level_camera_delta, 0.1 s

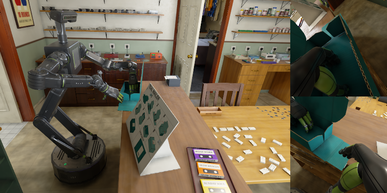R -208 568 1095, -16 89 43, 97 8 21, 96, tips 15 -13 123, 21 105 124, 4 106 125, -12 107 121, -28 104 102. L -98 641 1385, 1 100 0, -10 0 99, 62, tips 15 -10 124, 21 -86 125, 4 -87 125, -13 -88 122, -27 -89 109. Base. Camera 1538, 1 44 90, 100 -3 0

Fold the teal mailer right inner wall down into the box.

R494508491507515505500i500500500m500500500r500500500l500499500 L498512502501500501503t500502500i501499500m500500500r500500500l500499500 B500500500
